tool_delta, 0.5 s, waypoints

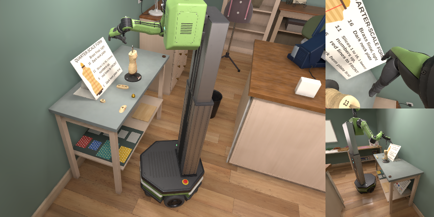R -274 723 1587, 10 83 54, -97 -2 22, 72, tips 15 -13 123, 15 106 124, 7 43 74, -10 40 66. Base. Camera 1811, 4 64 77, 100 -6 0

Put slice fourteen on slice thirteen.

R539498548521477439499t500500500i500500500m500500500r500500500 B500500500
